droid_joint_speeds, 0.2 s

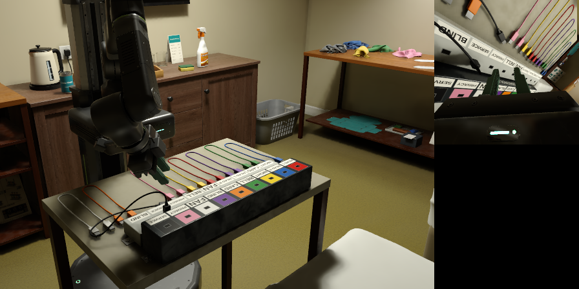R joints 24 54 78 30 72 -84, 497 -146 126, -10 56 -82, -67 57 48, 28. Torso joints 543. Base. Camera 1253 -632 566, -70 61 -38, 66 75 0

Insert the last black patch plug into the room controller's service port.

[0.38, -0.09, 0.44, 0.76, -0.21, -1.62, 0.75, 0.000, 0.000, 0.000, 0.00]
